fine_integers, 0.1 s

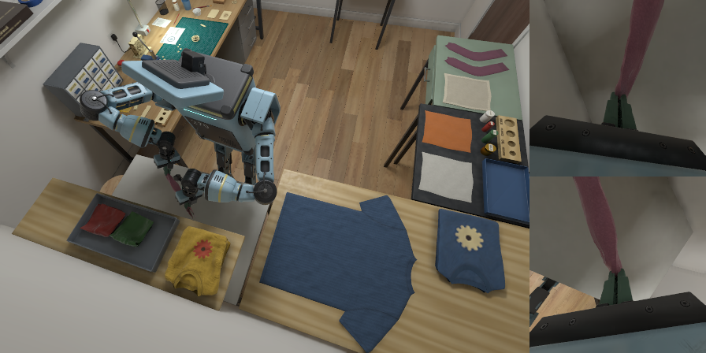R 343 -148 231, 38 -17 -91, 78 -47 41, 3. L 455 43 231, 33 -26 -91, -79 44 -42, 3. Base. Camera 674 636 1382, -39 -24 -89, -41 91 -7
34338,-14765,23080,24060,13797,3568,284,45509,4338,23110,-14619,25243,-5953,278,0,0,0

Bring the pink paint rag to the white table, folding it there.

34117,-14653,21256,23819,13384,3838,553,45657,4291,21286,-14260,25136,-6538,551,1,2,0
